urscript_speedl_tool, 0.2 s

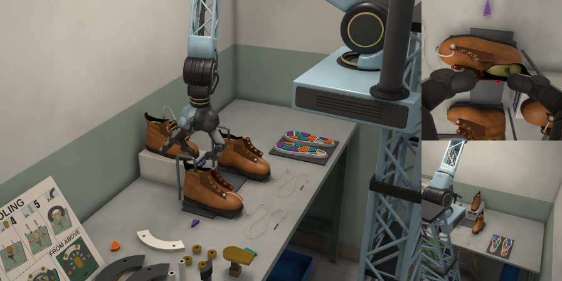R -56 731 1341, -4 100 3, -90 -5 42, 36, tips 0 -31 158, 30 118 163, 0 29 160, -30 124 157. Camera 945, -1 45 89, 100 3 0

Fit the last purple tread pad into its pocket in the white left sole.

speedl(in_tool([0.195, -0.016, 0.150, 0.01, 0.04, -0.22]), a=5)
rq_move(195)
set_thumb([0.000, 0.000, 0.000])
set_index([0.000, 0.005, 0.000])
set_middle([0.000, 0.000, 0.000])
set_ring([0.000, 0.000, 0.000])
